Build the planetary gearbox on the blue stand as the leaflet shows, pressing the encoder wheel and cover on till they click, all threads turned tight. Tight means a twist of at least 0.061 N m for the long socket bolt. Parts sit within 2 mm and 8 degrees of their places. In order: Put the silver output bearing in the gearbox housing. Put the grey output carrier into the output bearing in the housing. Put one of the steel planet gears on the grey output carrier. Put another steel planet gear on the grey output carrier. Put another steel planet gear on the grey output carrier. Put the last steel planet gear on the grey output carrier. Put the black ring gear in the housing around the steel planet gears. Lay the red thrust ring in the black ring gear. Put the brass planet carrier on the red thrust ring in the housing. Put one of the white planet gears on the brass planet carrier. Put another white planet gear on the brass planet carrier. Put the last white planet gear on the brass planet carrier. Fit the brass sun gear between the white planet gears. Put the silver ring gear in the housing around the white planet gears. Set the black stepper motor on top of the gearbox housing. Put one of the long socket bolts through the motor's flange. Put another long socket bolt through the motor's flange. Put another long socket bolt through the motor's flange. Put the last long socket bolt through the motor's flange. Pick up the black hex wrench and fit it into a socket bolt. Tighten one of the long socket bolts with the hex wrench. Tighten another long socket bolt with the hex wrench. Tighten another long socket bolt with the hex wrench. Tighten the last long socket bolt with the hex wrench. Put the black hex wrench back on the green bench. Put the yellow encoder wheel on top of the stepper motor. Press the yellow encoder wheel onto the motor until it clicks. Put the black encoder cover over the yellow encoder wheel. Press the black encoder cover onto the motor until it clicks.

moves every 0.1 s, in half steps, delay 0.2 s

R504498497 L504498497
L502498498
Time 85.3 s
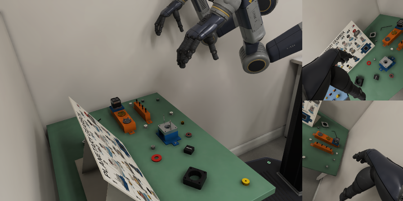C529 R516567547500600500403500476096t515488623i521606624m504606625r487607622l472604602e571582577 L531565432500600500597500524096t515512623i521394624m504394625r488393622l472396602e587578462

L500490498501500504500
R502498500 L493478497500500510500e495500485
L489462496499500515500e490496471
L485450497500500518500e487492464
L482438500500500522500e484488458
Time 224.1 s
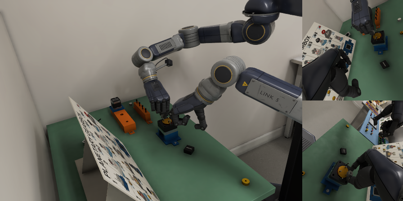C529 R500625451501600499544498410003t515534624i516559626m507544568r490541561l479541554e538572529 L519610404500600500588500452027t516482607i516424608m506456574r490460566l478461560e596581339

hold
R504500497
R504502501
R502502502
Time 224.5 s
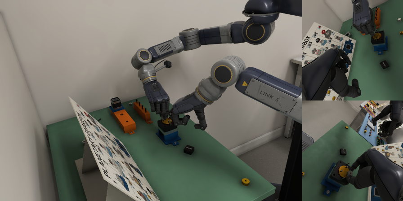C529 R500626451503600495544495410003t515534624i516559626m507544568r490541561l479541554e539574529 L519610404500600500588500452027t516482607i516424608m506456574r490460566l478461560e596581339

hold
hold
R502500498
R504502499
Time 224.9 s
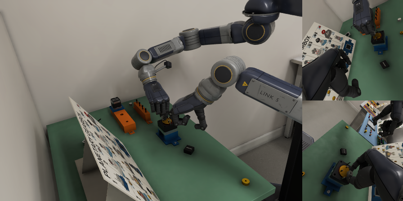C529 R500627451503600496544495410003t515534624i516559626m507544568r490541561l479541554e539574529 L519610404500600500588500452027t516482607i516424608m506456574r490460566l478461560e596581339

R504500499
hold
hold
hold
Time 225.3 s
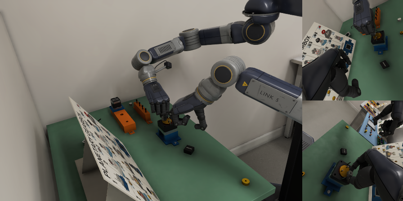C529 R501627451503600496544495410003t515534624i516559626m507544568r490541561l479541554e539574529 L519610404500600500588500452027t516482607i516424608m506456574r490460566l478461560e596581339

R502504500
R502508500t500505499i501493498m500500499r500501499
hold
hold
R504500499
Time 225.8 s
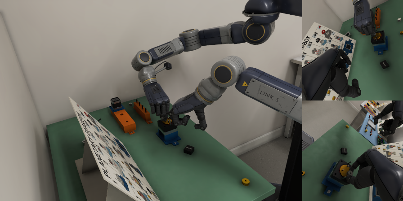C529 R500628451503600496544495410003t515533624i516559626m507544567r490541560l479541554e539575529 L519610404500600500588500452027t516482607i516424608m506456574r490460566l478461560e596581339

hold
hold
R502498500
Rt500505499i500495498
Rt500502500i500498500
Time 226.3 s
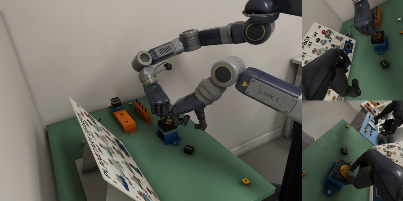C529 R501629451503600496544495410003t515533624i516558626m507544567r490541560l479541554e539575529 L519610404500600500588500452027t516482607i516424608m506456574r490460566l478461560e596581339

Rt500499500i500501500
Rt500498500i500502500
Rt500497500i500503500
Rt500496500i499504500
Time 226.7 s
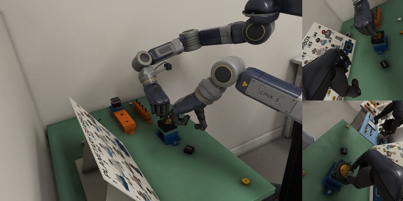C529 R501629451503600496544495410005t515532625i516559626m507544567r490541560l479541554e539575529 L519610404500600500588500452027t516482607i516424608m506456574r490460566l478461560e596581339

Rt500498500i499504500m500500502r500500501l500500501
Rt500500499r500499503
Rm500500502r500499505l500500503
Rt500501500m500500502l500500502
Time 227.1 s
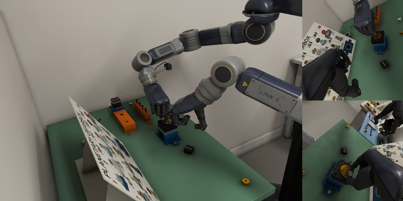C529 R501629451503600496544495410010t515528625i515563626m507544568r490541560l478541554e539575529 L519610404500600500588500452027t516482607i516424608m506456574r490460566l478461560e596581339

Rm500500502
Rm500500502r500500502l500500501
Rm499500502l500500501
Rm499500502
Rm500500502l500499501
R502496500m500500502
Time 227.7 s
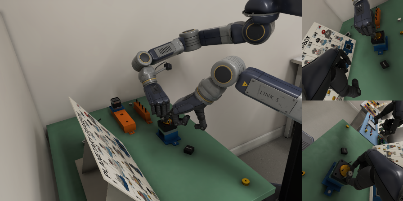C529 R501629451503600496544495410009t515530625i515565626m506544572r490540566l478541558e539575529 L519610404500600500588500452027t516482607i516424608m506456574r490460566l478461560e596581339

R502486500
R504476499m500500501l501500501e496484501
R504468499500502500500e496478503
R500464502500506500500l501500501
R494456513500516500500l500499501
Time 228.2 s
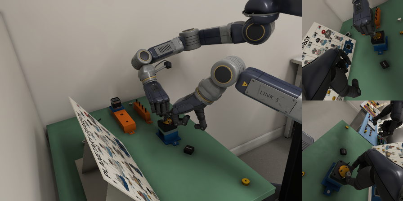C529 R501626451503600495544495410009t515530625i515565626m506544574r490540566l478540559e539573529 L519610404500600500588500452027t516482607i516424608m506456574r490460566l478461560e596581339

R487452527500528500500
R479464541500536500500
R474480552502542500500e534484540
R466488564502550500500e536484540
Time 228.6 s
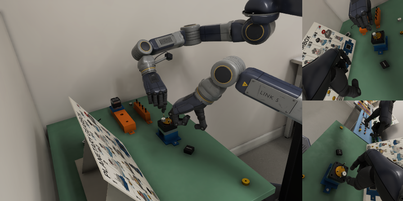C529 R499617454502600495533495406009t515530625i515565626m506544574r490540566l478539560e541569533 L519610404500600500588500452027t516482607i516424608m506456574r490460566l478461560e596581339

R459492573502556500500e540490539
R455498582502556500500e542492537
R452504589502556500500e539492531
R449512592502554500500e531494524
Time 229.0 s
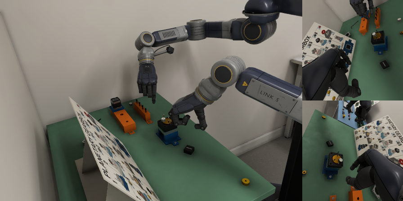C529 R491614468501600496497496400009t515530625i515565626m506544574r490540566l478539560e549566542 L519610404500600500588500452027t516482607i516424608m506456574r490460566l478461560e596581339

R449520592502554500500e528502519
R453528585502552500500e525504515
R457534580502552502500e518506511
R460540575504554501500e514506507
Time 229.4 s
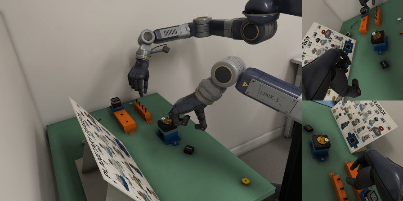C529 R479617488501600497456497410009t515530625i515565626m506544574r490540566l478539560e557566548 L519610404500600500588500452027t516482607i516424608m506456574r490460566l478461560e596582339

R461542571504556499500e505500503
R461548571502556500500e500500500
R461554571502556502500e495500497
R464556566504554501500
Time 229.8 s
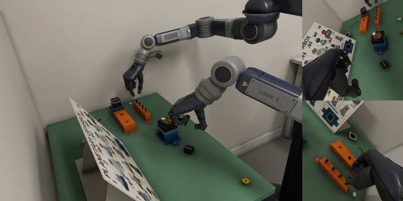C529 R470626505501600498424499435009t515530625i515565626m506544574r490540566l478539560e560566550 L519610404500600500588500452027t516482607i516424608m506456574r490460566l478461560e596581339

R467552560502550502500
R476540543502536502500
R485526525502522500500
R494512511502512500500
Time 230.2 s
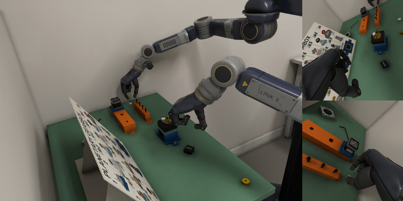C529 R461638520500600499405500470009t515530625i515565626m506544574r490540566l478539560e559567549 L519610404500600500588500452027t516482607i516424608m506456574r490460566l478461560e596581339

hold
hold
hold
hold
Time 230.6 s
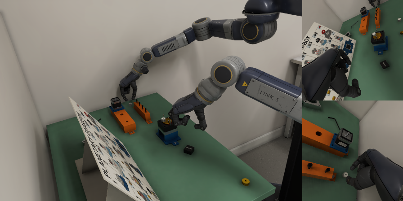C529 R459642524500600500402500481009t515530625i515565626m506544574r490540566l478539560e557568547 L519610404500600500588500452027t516482607i516424608m506456574r490460566l478461560e596581339

hold
hold
R504498497
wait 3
R502506500t500497500i500503500
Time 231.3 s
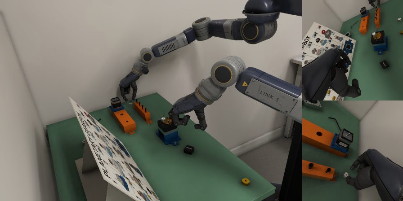C529 R459642523500600500402500481009t515530625i515565626m506544574r490540566l478539560e557568547 L519610404500600500588500452027t516482607i516424608m506456574r490460566l478461560e596581339

R502514500
R502520498t500497500
R502520500
R502518500
R502514500e495506495
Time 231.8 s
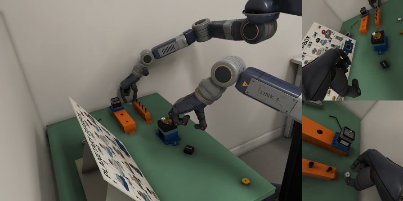C529 R459645523500600500402500481013t515527625i515567626m506544574r490540566l478539560e557570547 L519610404500600500588500452027t516482607i516424608m506456574r490460566l478461560e596581339

R504506499
hold
hold
R502498500
